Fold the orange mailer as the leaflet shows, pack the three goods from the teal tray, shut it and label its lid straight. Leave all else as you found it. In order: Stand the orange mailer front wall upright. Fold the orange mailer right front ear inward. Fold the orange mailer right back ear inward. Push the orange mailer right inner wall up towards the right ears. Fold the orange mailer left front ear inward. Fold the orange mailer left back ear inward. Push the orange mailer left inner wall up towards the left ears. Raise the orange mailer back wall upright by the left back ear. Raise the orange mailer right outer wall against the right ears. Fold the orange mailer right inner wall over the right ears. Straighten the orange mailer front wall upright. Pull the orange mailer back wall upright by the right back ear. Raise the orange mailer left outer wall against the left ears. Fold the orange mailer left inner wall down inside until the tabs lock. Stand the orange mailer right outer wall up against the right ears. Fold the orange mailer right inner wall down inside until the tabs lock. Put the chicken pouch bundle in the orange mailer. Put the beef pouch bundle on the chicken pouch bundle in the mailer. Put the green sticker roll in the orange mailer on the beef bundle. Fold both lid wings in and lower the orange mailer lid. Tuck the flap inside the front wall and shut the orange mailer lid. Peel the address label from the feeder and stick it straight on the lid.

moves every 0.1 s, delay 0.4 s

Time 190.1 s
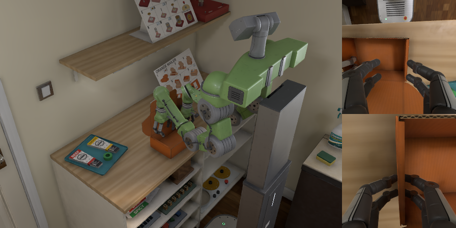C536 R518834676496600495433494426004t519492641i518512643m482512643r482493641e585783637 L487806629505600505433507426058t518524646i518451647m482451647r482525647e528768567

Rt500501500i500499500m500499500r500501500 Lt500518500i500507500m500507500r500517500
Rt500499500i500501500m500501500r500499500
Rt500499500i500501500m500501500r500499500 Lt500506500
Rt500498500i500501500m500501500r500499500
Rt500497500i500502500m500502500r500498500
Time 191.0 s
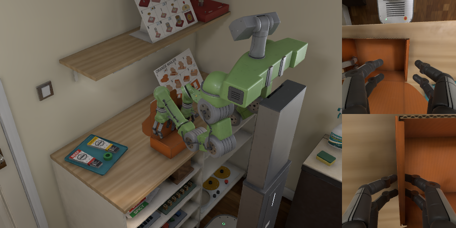C536 R518834676497600495433494426009t519490642i518515643m482515643r482491642e585783637 L488805629505600505433507426068t518542647i518458647m482458647r482541647e528768567

Rr500497501 L491494496502497503500
Rt500498500r500498501 L474485490505493507500
L462476485507489510500
R501499499t500499500 L458470482507488511500
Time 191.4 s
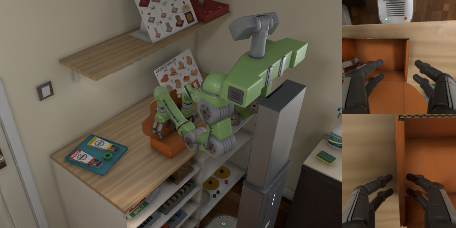C536 R518834676497600495433494426031t519478645i518525646m482525646r482478645e585783637 L488805629505600505433507426068t518542647i518458647m482458647r482541647e528768567

R501498499m500501500 L459469482507488512500
L460471482507488512500
R501484500e499501501 L459479485506489511500e492497496
R501460500e498501502 L455490490506490510500e489499499
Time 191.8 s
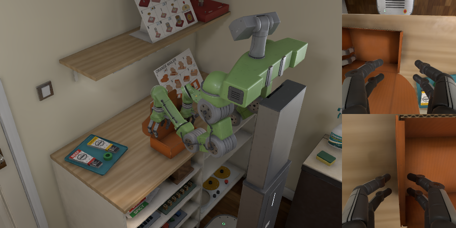C536 R518834676496600495433494426035t519475646i518526647m482525647r482474647e585783637 L476798625493599512441506420068t518542647i518458647m482458647r482541647e527768565

R502450498 L451500495505491509500
R505459495501500501500 L447505499505491509500
R516473487502500503500 L457505501504493507500
R534484474503500505500 L478504500503497504500
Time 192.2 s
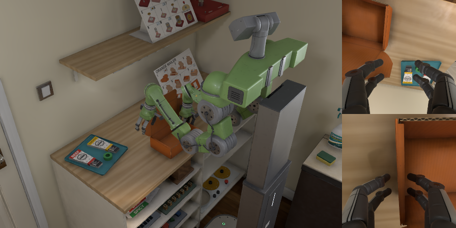C536 R519830676496600496433494426036t519474646i518526647m482526647r482474647e584783637 L458788618476595519454505412068t518542647i518458647m482458647r482541647e523768564

R546489465503500506500
R549489463503500507500
R546489465503500507500 L504498500
R543491467503500506500
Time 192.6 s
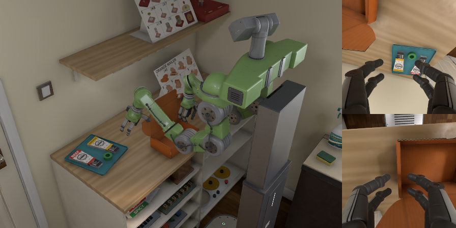C536 R523815672493600498433494426036t519474646i518526647m482526647r482474647e591782633 L438790618464591521463507407068t518542647i518458647m482458647r482541647e516770566

R541492468503500506500
R541492467503500507500
R533493474502500505500
R518496486
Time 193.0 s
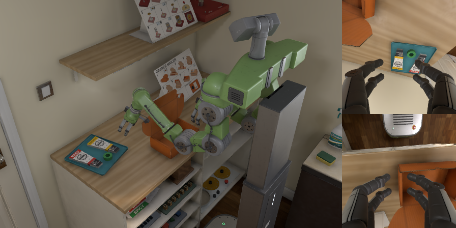C536 R542810658482598503434490426036t519474646i518526647m482526647r482474647e613785619 L439789618463590522463507408068t518542647i518458647m482458647r482541647e516770566

R506499496
Re508484495
R500500500500500500500
hold
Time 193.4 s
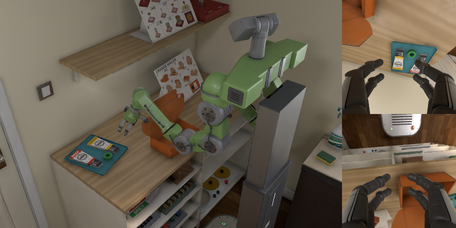C536 R556807647474596507435488425036t519474646i518526647m482526647r482474647e630784608 L438790618463591522463507408068t518542647i518458647m482458647r482541647e516770566

hold
hold
hold
R502499498 L501499499
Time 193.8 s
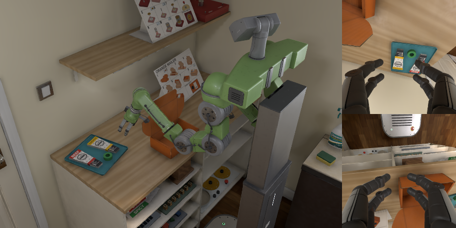C536 R556807647474596507435488425036t519474646i518526647m482526647r482474647e631784608 L438790618463591522463507407068t518542647i518458647m482458647r482541647e516770566

L501499499
hold
hold
R501499499 B500502499
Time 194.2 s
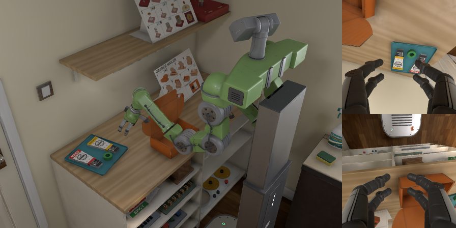C536 R557807647474596507435488425036t519474646i518526647m482526647r482474647e631784608 L438790618463590522463507408068t518542647i518458647m482458647r482541647e516770566

B501510495
B504523488
B506537481
B508548476
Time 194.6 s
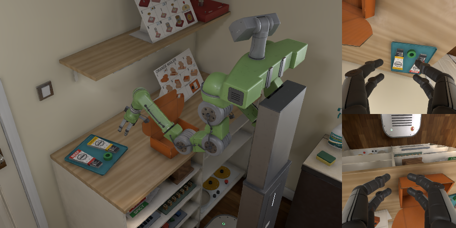C536 R557806647474596507435488425036t519474646i518526647m482526647r482474647e631784608 L438790618463591522463507408068t518542647i518458647m482458647r482541647e516770566

B508554474
B509554474
L501499500 B507548476
B506537481
